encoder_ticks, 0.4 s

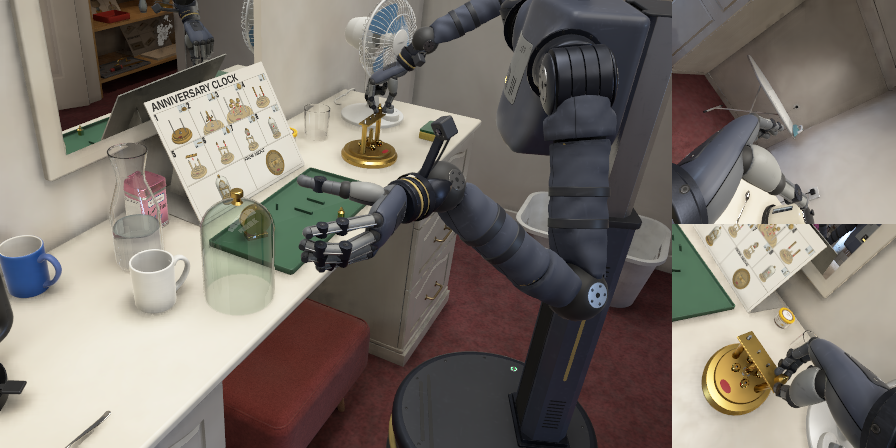R joints 65 106 -98 113 72 -22 16, 372 -512 136, 0 0 -100, 100 3 0, 9, tips 15 36 125, 24 60 125, 6 60 126, -10 40 65, -21 39 59. L joints -10 25 33 130 -20 -53 138, 448 561 390, 97 20 12, 19 -98 10, 96, tips 15 12 123, 21 -106 124, 4 -106 125, -13 -107 122, -28 -104 102. Torso joints 735. Camera 373 1229 762, 5 -86 -51, -99 -9 5
2792,3249,931,3330,2865,1802,2232,9,15,36,125,24,60,125,6,60,126,-10,40,65,-21,39,59,1935,2329,2424,3531,1822,1445,3615,96,15,12,123,21,-106,124,4,-106,125,-13,-107,122,-28,-104,102,735

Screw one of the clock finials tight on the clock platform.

2920,3240,824,3411,2486,1608,2794,0,16,46,122,23,55,124,6,53,123,-10,40,60,-20,40,54,1935,2329,2424,3531,1822,1445,3615,96,15,12,123,21,-106,124,4,-106,125,-13,-107,122,-28,-104,102,736
